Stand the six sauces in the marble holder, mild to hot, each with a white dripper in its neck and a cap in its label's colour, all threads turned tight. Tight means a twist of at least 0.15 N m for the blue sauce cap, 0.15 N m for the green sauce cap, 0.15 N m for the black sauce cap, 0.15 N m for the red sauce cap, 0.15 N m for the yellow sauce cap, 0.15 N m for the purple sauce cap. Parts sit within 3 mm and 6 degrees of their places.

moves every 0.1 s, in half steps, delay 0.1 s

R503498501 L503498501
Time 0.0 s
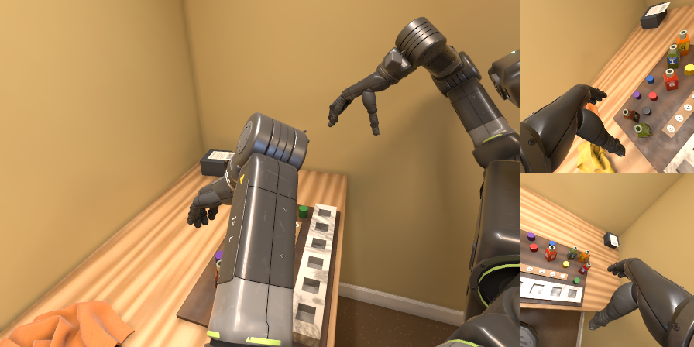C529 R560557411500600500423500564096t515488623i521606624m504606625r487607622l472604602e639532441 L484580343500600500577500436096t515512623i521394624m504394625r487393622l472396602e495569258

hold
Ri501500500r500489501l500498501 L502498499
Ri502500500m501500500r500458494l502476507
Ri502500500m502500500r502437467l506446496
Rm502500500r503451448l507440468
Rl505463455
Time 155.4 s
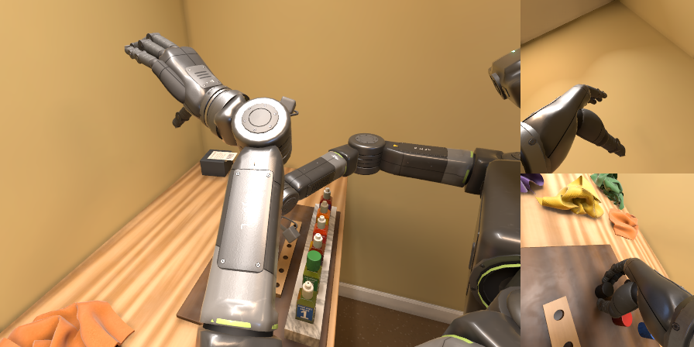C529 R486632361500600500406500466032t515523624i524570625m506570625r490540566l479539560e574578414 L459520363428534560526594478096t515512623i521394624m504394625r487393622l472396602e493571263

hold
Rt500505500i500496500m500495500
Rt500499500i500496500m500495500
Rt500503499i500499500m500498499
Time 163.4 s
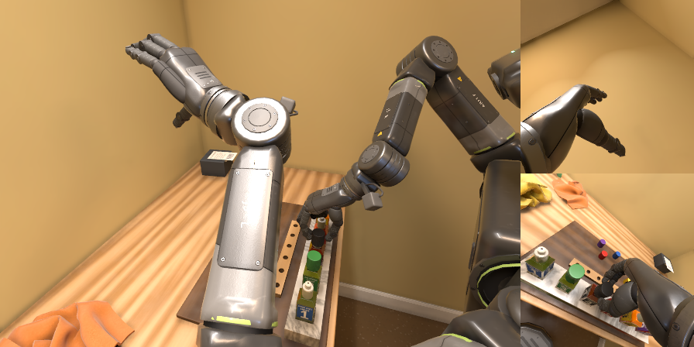C529 R532607366500600499403500525030t514524624i524570625m506570625r490543557l478541551e600522416 L459520364428534560526594478096t515512623i521394624m504394625r487393622l472396602e493571264

R502494499500418500500r500499506
R501496502500422500500t501499500r500500504l500500502
R501498502498426501500r500500504l500500502e500580558
R501498502498426501500e490608560
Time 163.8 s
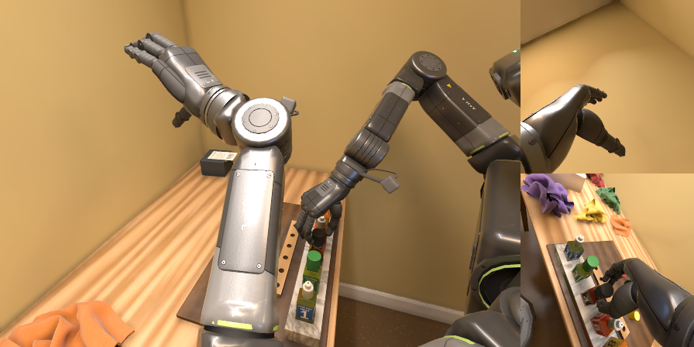C529 R532606365501600500407501464036t514521624i524573625m506572625r490541563l479539556e605532429 L459520363428534560526594478096t515512623i521394624m504394625r487393622l472396602e493571263

R502498503501422502500r500500502
R504498502501420502500l500500502
R503498501500412500500r500500501
R503500498500400500500l501500501
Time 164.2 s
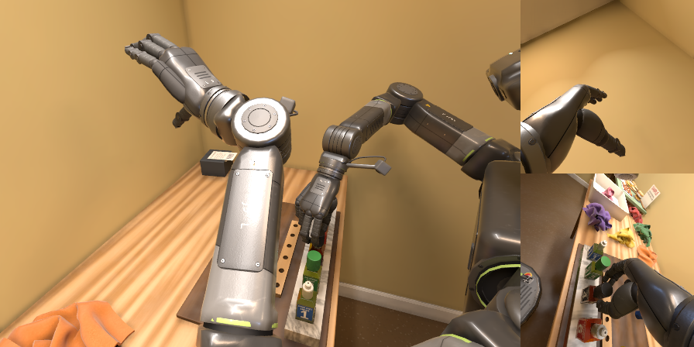C529 R532606366501600500433501425036t515521624i524573625m506572625r490540565l478539558e602552438 L459520363428534560526594478096t515512623i521394624m504394625r487393622l472396602e493571264

R502500499500392500500e433562463
R502498499500386500500
R502498499501384502500e423520430
R502500499501384502500
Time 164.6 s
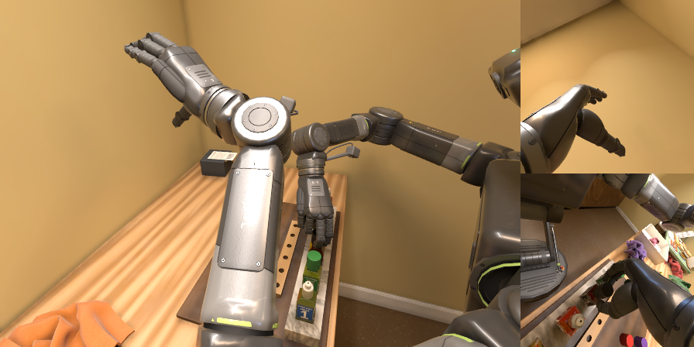C529 R532606366501600500510500401036t515521624i524573625m506572625r490540566l479539559e589566432 L459520363428534560526594478096t515512623i521394624m504394625r487393622l472396602e494570263

R502498499503396501500t500504500i500497500m500496500e435490420
R502498499503428501500t500505500i500496500m500495500e459472440
R503498501503462501500i500496500m500495500e482468466
Rt500504500i500496500m500495500
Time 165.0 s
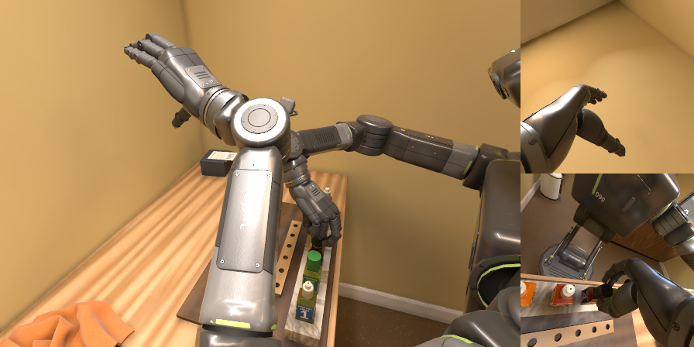C529 R532606365500600500572500431031t515524624i524570625m506569625r490540566l479539559e577565418 L459520363428534560527594478096t515512623i521394624m504394625r487393622l472396602e493571263

R504498502502496499500t500504500i500496500m500495500
Rt500499500i500496500m500498500
Ri500496500m500501500
Rt500503499i499500500m500498499
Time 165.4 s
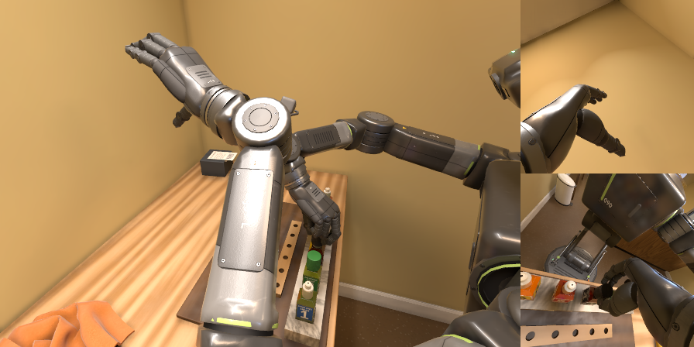C529 R532606365500600500577500436025t515525625i524566625m506565626r490540566l479539559e576563416 L459520363428534560526594478096t515512623i521394624m504394625r487393622l472396602e493571264

Rt501510498i500499499m500496498r500500499l500500499
R503500501501514502500t501509499m500496499r500500497l500500497
R503500501501554502500e528496539
R503498501500592500500t500508499i499497500m500495499r500500497l501500497
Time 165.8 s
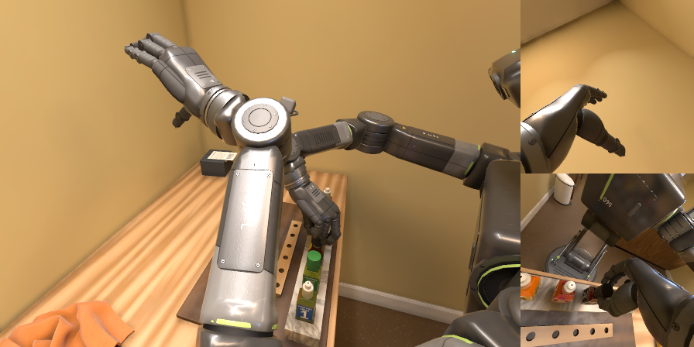C529 R532606365500600501574500433024t515527624i524566625m506565625r490540565l479539558e576563417 L459520363428534560526594478096t515512623i521394624m504394625r487393622l472396602e493571263

R504498502498610501500t501509498i499496499m500494498r500500497e570488577
R504500502498616501500t501510497i499495499m500493497l501501498e578472572
R503500501498614501500t502511497m500492497r500500497l500500498
R502500499498612501500t502512497i499495499l500500498e573442540
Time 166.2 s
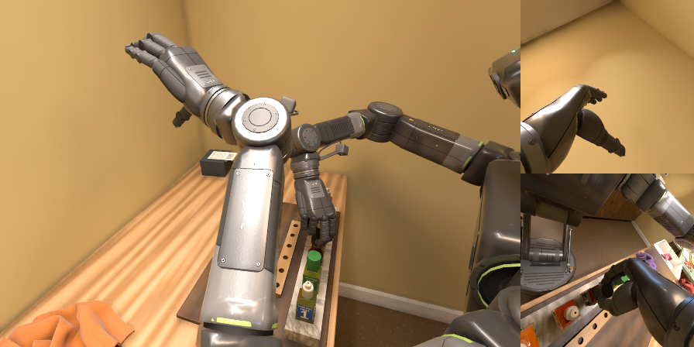C529 R532606366501600501512501401023t515527624i524565625m506565625r490540561l479540555e590559431 L460520363428534560526594478096t515512623i521394624m504394625r487393622l472396602e493571263

R503498501498604501500r500501497l500500498
R504498500498598501500l500501498e554394489
R504498500498588501500r500501498
R503498498501578502500
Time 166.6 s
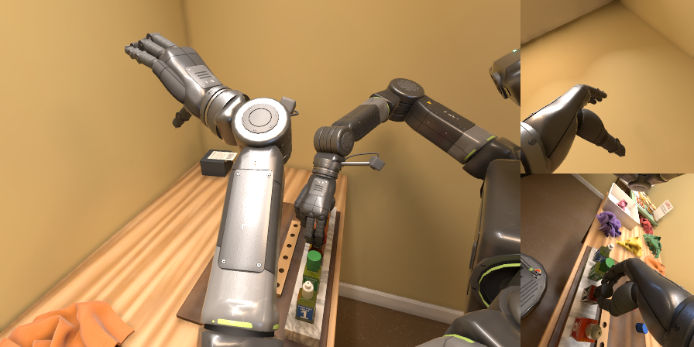C529 R532607366501600501447501415023t515527624i524565625m506565625r490541558l479540553e603544435 L459520363428534560526594478096t515512623i521394624m504394625r487393622l472396602e494571263

R503500498501572502500
R503500498500568500500r499501499l500501499e513372371
R504498500500566500500e508394362
R504500502500564500500e501436394
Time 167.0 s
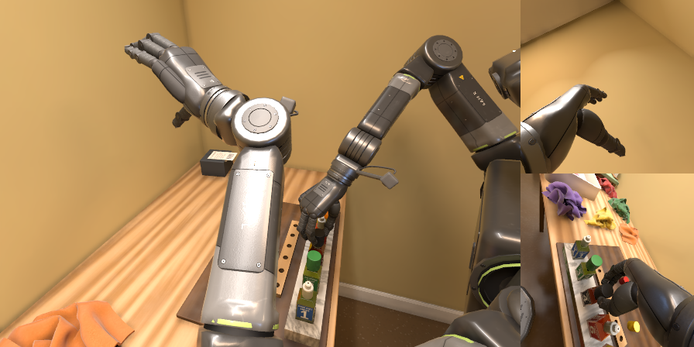C529 R532607365501600500408501462023t515527624i523565625m506565625r490541557l478541551e607517416 L459520363428534560526594478096t515512623i521394624m504394625r487393622l472396602e493571263

R504500502498568501500e492476444
R503500501500586500500e473506479
R503500501500604500500e448526492
R502500499500612500500e429544494
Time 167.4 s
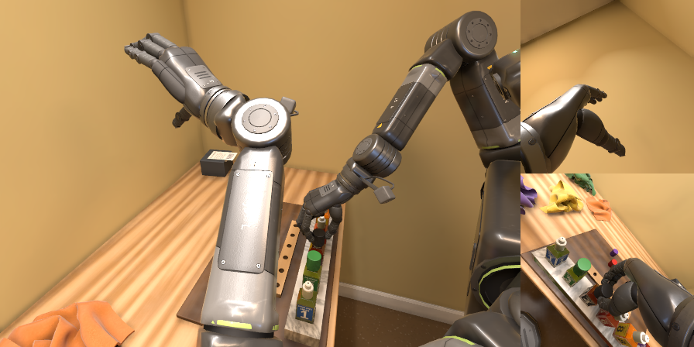C529 R532607365501600500401501512023t515527624i523565625m506565625r490542556l478542551e606510402 L459520363428534560526594478096t515512623i521394624m504394625r487393622l472396602e493571264

R503500498500610500500e420556495
R503500498500590500500e430558496
R503500498500566500500t500509498i500496499m500495498r500501500e445550498
R504500500499536498500t500503500i500499500m500498500e465538505
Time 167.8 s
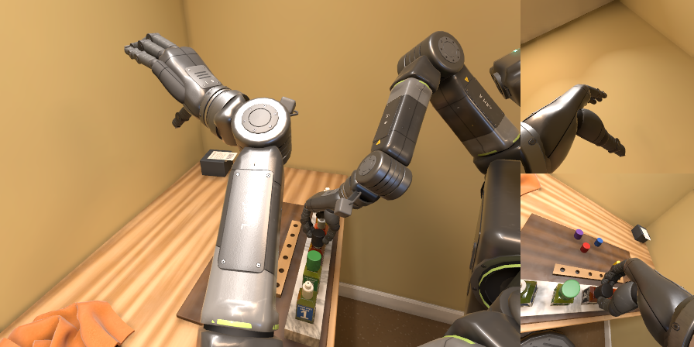C529 R532607365499600499435500576023t515527624i523565625m506565625r490542556l478542551e592519401 L459520363428534560526594478096t515512623i521394624m504394625r487393622l472396602e493571263

R504500500499504498500t500499500i500501500m500501500r500499500e483530522
R504500500499454498500t501499500i500502500m500501500r500499500e500550573
R504500500499410498500t501499500i500502500m500502500
R504498502500388500500t500498500i500502500m500502500
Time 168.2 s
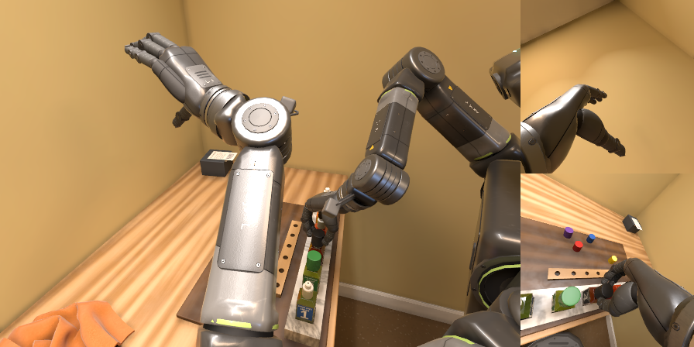C529 R532607365500600499436500577026t515525624i524567625m506566625r490542556l478542551e588527407 L459520363428534560526594478096t515512623i521394624m504394625r487393622l472396602e493571264

R505496501500384500500t500495500i500505500m500506500r500500501l500499501
R504496500500392500500t500496500r500498503e554546586
R503496501498400501500r500499506l500499504
R503496501498408501500
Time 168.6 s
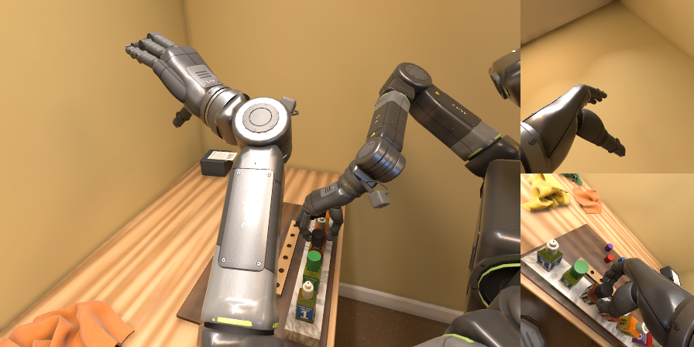C529 R532607365501600500400501509034t515522624i524571625m506572626r490541558l478541552e598537428 L460520363428534560526594478096t515512623i521394624m504394625r487393622l472396602e493571263

R501498502498416501500i500501500r500500503l501499506
R501498502498422501500r500500502l501499504e510550532
R501498502498422501500r500500502l501499504e499552522
R501496502498420501500r500500502
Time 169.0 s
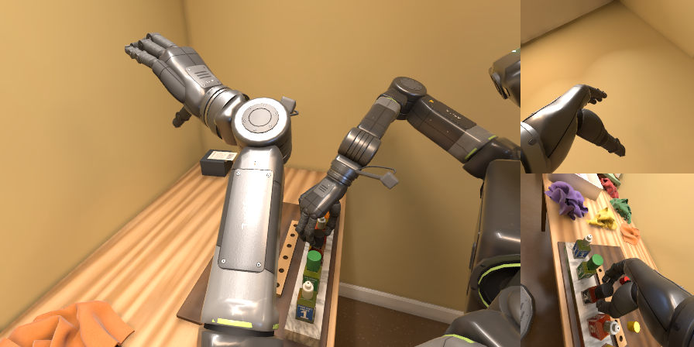C529 R532607365501600500414501449036t515521624i524573625m506573626r490540563l478539558e603547437 L459520363428534560526594478096t515512623i521394624m504394625r487393622l472396602e494571263

R503498501498416501500r500500502
R503498501500408500500
R503500501500398500500r500500501e440560471
R502498499500388500500
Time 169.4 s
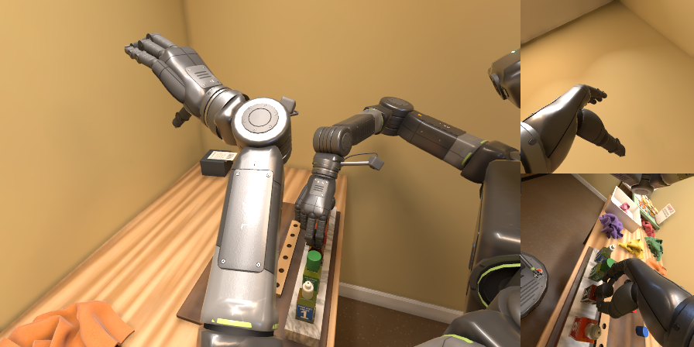C529 R532607366501600501458501409037t515521624i524573625m506573626r490540565l479539560e598562438 L459520363428534560526594478096t515512623i521394624m504394625r487393622l472396602e493571263

R502498499501384502500
R502498499501384502500e421516424
R502500499500382500500t500501500m500499500e425498414
R502498499502406499500t500505500i500495500m500495500e447478427
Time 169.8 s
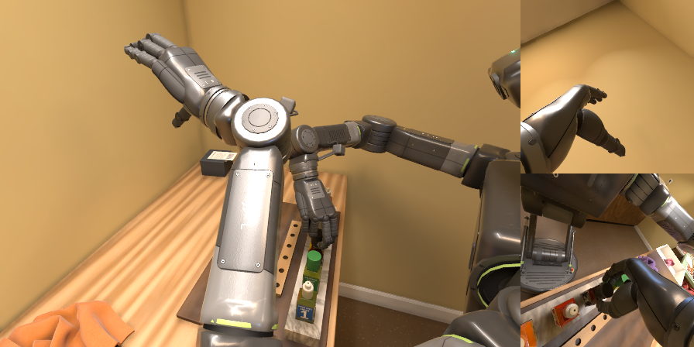C529 R532607365500600500538500407037t515521624i524573625m506573626r490540566l479539560e583569427 L459520363428534560527594478096t515512623i521394624m504394625r487393622l472396602e494571263

R503498501503442501500m500495500e468470451
R504496502503472501500t500505500i500495500m500494500
Rt500504500i500495500m500494500
Rt499504500i500495500m500494500
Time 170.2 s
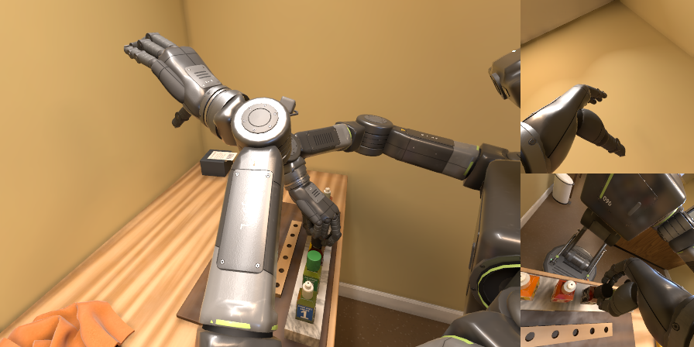C529 R532607365500600500576500435027t516525625i524568625m506567626r490540566l479539560e576565417 L459520363428534560526594478096t515512623i521394624m504394625r487393622l472396602e493571263

Rt499500500i500495500m500500499
Rt500502499i500499500m500498499
R503500501501510502500t501508498i499498499m500496498l500500499e503496505
R503500501501550502500t501513497i499496498m500493498r500500497l500500497
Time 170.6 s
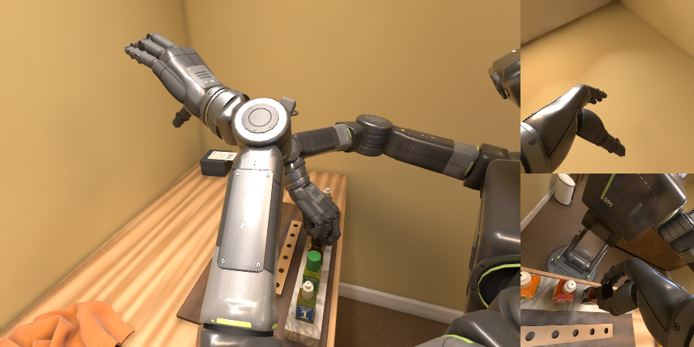C529 R532607365500600500577500436024t515525625i524564626m506565625r490540566l479539560e576565416 L459520363428534560526594478096t515512623i521394624m504394625r487393622l472396602e493571263

R504500502500590500500t501511498i499496499l501500497e551492565
R504498502500610500500t501511498r500500497
R504498502500614500500t501512497i499495499m500493498r500500497l501501497e576474571
R503500501498614501500t502513496i499494498m500492497
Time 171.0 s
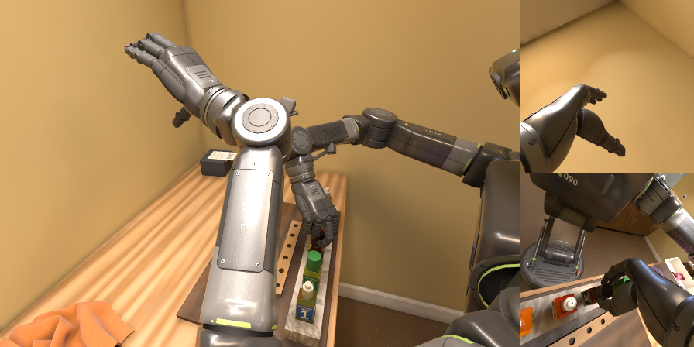C529 R532607365500600502534501406022t515527624i524565625m506565625r490540563l479539557e585563427 L459520363428534560526594478096t515512623i521394624m504394625r487393622l472396602e493571263

R503500501498612501500r500500497l500500498e574444544
R503500501498604501500r500501497l500500498
R503498501499596503500l500500498
R504498500499586503500t501514497r500501498l500501498e542394477
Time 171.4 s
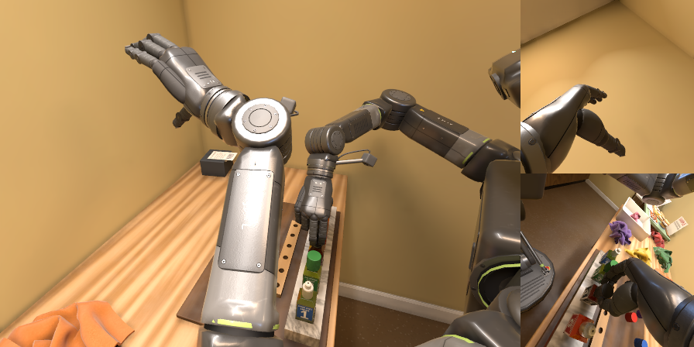C529 R532607366502600501457502410022t515527624i524564625m507564625r490540559l479540554e599552436 L459520363428534560526594478096t515512623i521394624m504394625r487393622l472396602e493571263

R504498500498578501500
R503498498500572500500r500501498l500501499e518376421
R503500498500568500500e511374395
R504500500500566500500e506404401
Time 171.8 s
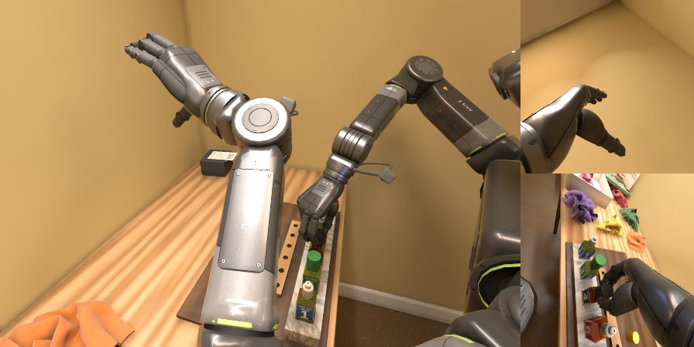C529 R532607365501600500414501448022t515527624i524564625m507565625r490541557l478541552e606529427 L459520363428534560526594478096t515512623i521394624m504394625r487393622l472396602e493571263

R504500500500564500500t502514497m499492498r499502499l500501499e495452438
R503500501500564500500e483492475
R503500501500578500500e466516490
R503500501500598500500e448520475
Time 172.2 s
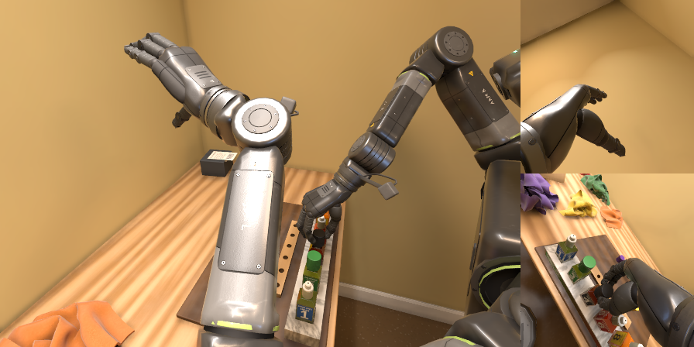C529 R532607365501600500401501486022t515527624i524564625m506565626r490543556l478542551e606516413 L459520362428534560526594478096t515512623i521394624m504394625r487393622l472396602e493571263

R502500499500610500500e439510446
R502500496500614500500e427524446
R504500495500598500500e426548467
R504500500500576500500t502512497m500493498e439554488
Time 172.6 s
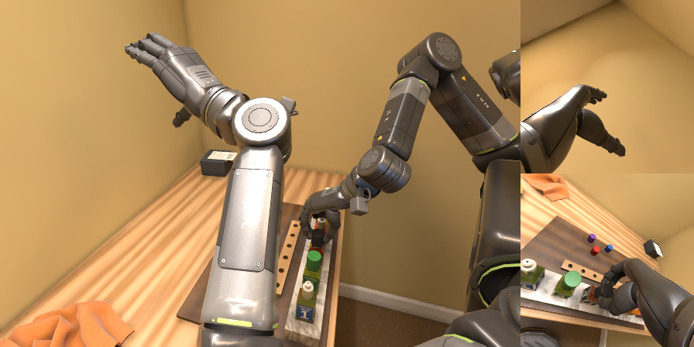C529 R532607365500600499421500561022t515527625i524564625m506564626r490543556l478542551e594520406 L459520363428534560526594478096t515512623i521394624m504394625r487393622l472396602e493571263

R505500501499544498500t501506499i500498500m500497499e461542498
R504500500499516498500t500499500i500501500m500501500e479530508
R504500500499468498500i500501500e494552555
R504500500499420498500t500498500i500502500m500502500e520558595
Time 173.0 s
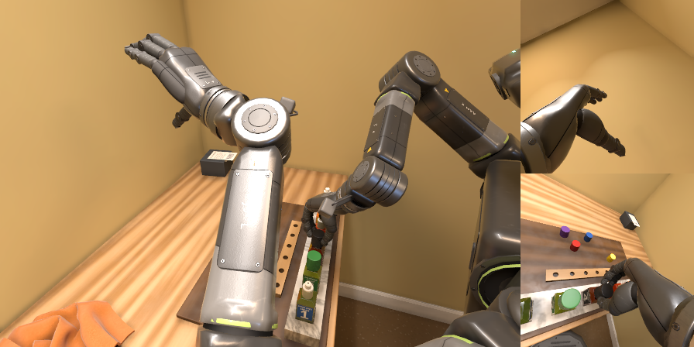C529 R532607365499600499447500585023t515526625i524565625m506565626r490543556l478542551e586528405 L459520363428534560527594478096t515512623i521394624m504394625r487393622l472396602e493571264

R504500502499392498500t500498500i500502500m500502500
R505498501500386500500t500496500i500503500m500504500
R504496500500388500500t500495500i500506500m500507500r500498504l500498504e559544586
R504496500500392500500m500505500l500499503e559528567
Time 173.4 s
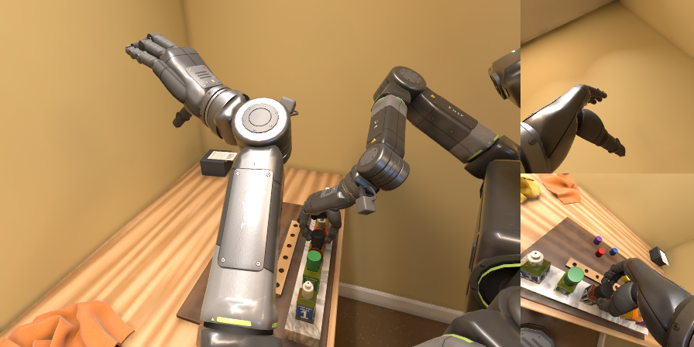C529 R532607365501600499406501533029t515524625i524568625m506568626r490543556l478542551e593539424 L459520363428534560526594478096t515512623i521394624m504394625r487393622l472396602e493571264

R503496501498400501500t500499499i500503500m500503499r500498507l501498506e551508542
R501498502498410501500r500500504l501500503
R499496503497416502500r500500504l500500503
R501496502497420499500l500500502
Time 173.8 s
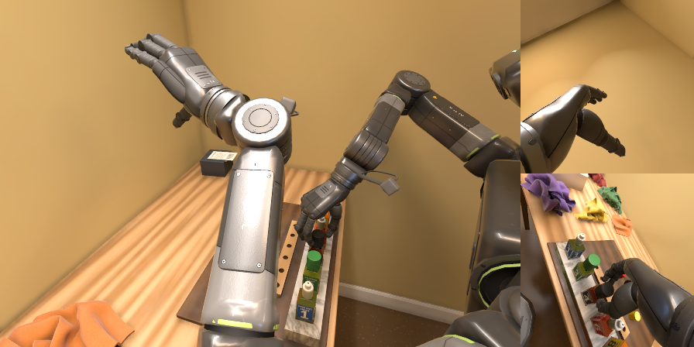C529 R532607365501600501407502462037t515521624i524573625m506573625r490541562l478540556e603543435 L459520363428534560526594478096t515512623i521394624m504394625r487393622l472396602e494571263

R501496502498418501500r500500502
R503498501498416501500
R503500501500408500500r500499501l501500501e461572493
R503498501500398500500r500499501
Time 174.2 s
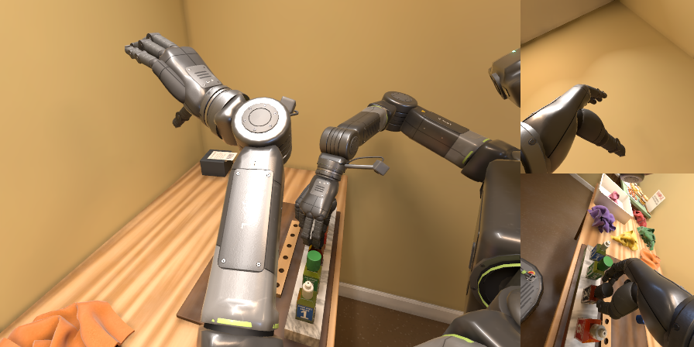C529 R532607365501600501444501417037t515521624i524573625m506573625r490541565l478540558e600558439 L459520363428534560526594478096t515512623i521394624m504394625r487393622l472396602e493571263

R502498499500390500500e430548454
R502498499500386500500l500499501
R502498499500382500500e420516422
R502500499500382500500t500499500i500499500
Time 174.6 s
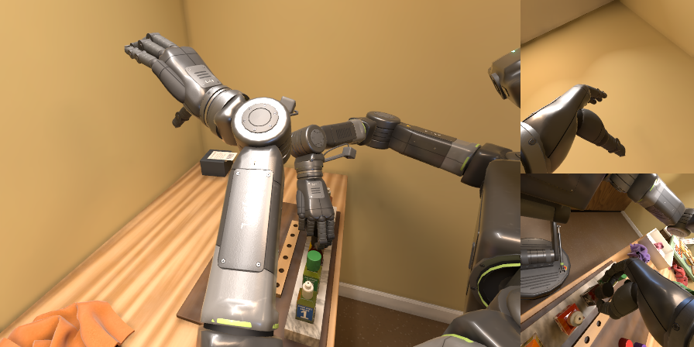C529 R532607366500600501517501402037t515521624i524573625m506573625r490540566l479539559e587569431 L459520363428534560526594478096t515512623i521394624m504394625r487393622l472396602e493571263

R502498499501406502500t500503500i500495500m500495500e445480428
R503498501503442501500e469464453
R504496502503474501500i500495500m500495500
Rt500503500i500495500m500495500
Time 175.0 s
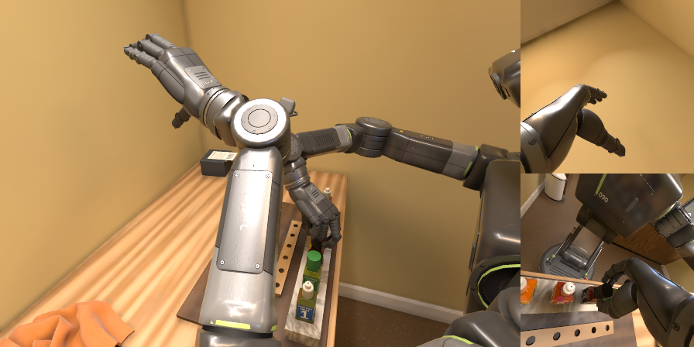C529 R532607365500600500574500433031t515523624i524569625m506570625r490540566l478539560e576566418 L459520363428534560526594478096t515512623i521394624m504394625r487393622l472396602e493571263

R503500501503498501500i500495500m500495500
Rt500503500i500495500m500495500
R503498501t500498500i500494500m500501500
R501498502500512500500t500504499i499498499m500498499
